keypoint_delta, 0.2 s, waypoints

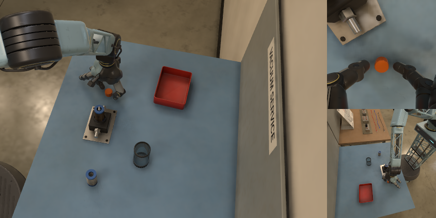R -98 1232 870, 1 100 0, -78 0 63, 49, tips 0 -37 176, 30 120 161, 0 35 178, -30 121 161. Camera 2078, 8 84 54, 99 -10 0

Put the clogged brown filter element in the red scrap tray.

R495476493511499499507502510t500497500i500505496m500503500r500503497
